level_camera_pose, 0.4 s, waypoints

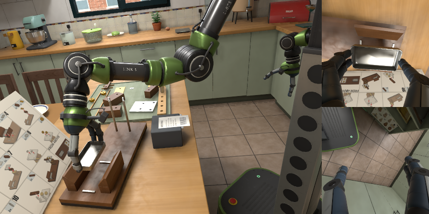R 563 530 1101, -25 91 34, -54 -42 73, 126, tips 0 -75 146, 12 74 147, -12 74 147. L -256 397 513, -1 100 2, -16 2 -99, 105, tips 0 62 145, 12 -60 146, -12 -60 146. Base. Camera 1386, -5 47 88, 99 11 0
R641632525475591534446458573126t500500500i500500500m500500500 L436599378499600502484502401105t500500500i500500500m500500500 B500500500

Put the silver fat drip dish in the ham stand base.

L437602377500600500482500402090t500486502i500512501m500512501
